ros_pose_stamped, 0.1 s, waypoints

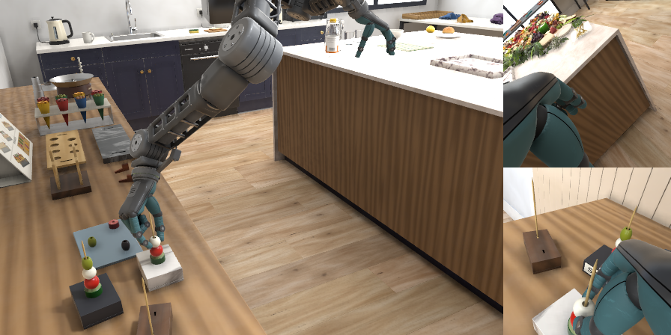R -277 -521 93, 29 -29 -91, -71 -71 0, 10, tips 14 29 124, 15 64 125, 6 45 63, -10 43 56. L 459 -7 379, 0 0 -100, -100 0 0, 96, tips 15 12 123, 21 -106 124, 4 -106 125, -13 -107 122. Base. Camera -175 -1371 632, 14 90 -41, 99 -17 -4
right_pose: {position: {x: -0.2774, y: -0.5206, z: 0.0930}, orientation: {x: 0.903, y: -0.374, z: 0.194, w: 0.079}}
right_gripper: {position: 0.0098}
right_thumb: {thumb_x: 0.0139, thumb_y: 0.0294, thumb_z: 0.1240}
right_index: {index_x: 0.0153, index_y: 0.0638, index_z: 0.1246}
right_middle: {middle_x: 0.0063, middle_y: 0.0447, middle_z: 0.0630}
right_ring: {ring_x: -0.0103, ring_y: 0.0430, ring_z: 0.0556}
left_pose: {position: {x: 0.4595, y: -0.0066, z: 0.3790}, orientation: {x: 0.707, y: -0.707, z: 0.000, w: 0.000}}
left_gripper: {position: 0.0960}
left_thumb: {thumb_x: 0.0151, thumb_y: 0.0120, thumb_z: 0.1231}
left_index: {index_x: 0.0211, index_y: -0.1057, index_z: 0.1242}
left_middle: {middle_x: 0.0040, middle_y: -0.1063, middle_z: 0.1253}
left_ring: {ring_x: -0.0125, ring_y: -0.1068, ring_z: 0.1216}
base: {forward: 0.0000, left: 0.0000, turn_left: 0.000}

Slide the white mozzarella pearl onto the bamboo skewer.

right_pose: {position: {x: -0.2765, y: -0.5199, z: 0.0914}, orientation: {x: 0.903, y: -0.375, z: 0.194, w: 0.078}}
right_gripper: {position: 0.0000}
right_thumb: {thumb_x: 0.0143, thumb_y: 0.0386, thumb_z: 0.1219}
right_index: {index_x: 0.0165, index_y: 0.0560, index_z: 0.1228}
right_ring: {ring_x: -0.0103, ring_y: 0.0430, ring_z: 0.0555}
left_pose: {position: {x: 0.4596, y: -0.0063, z: 0.3787}, orientation: {x: 0.707, y: -0.707, z: 0.000, w: 0.000}}
